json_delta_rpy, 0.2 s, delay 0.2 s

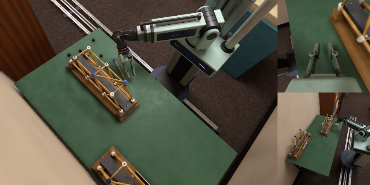R 484 -142 58, 25 73 -63, 94 -33 0, 24. Base. Camera 903 156 1012, -35 -18 -92, -68 72 12

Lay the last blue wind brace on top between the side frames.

{"base": {"forward": 0.4, "left": -34.3, "turn_left": 0.0}}
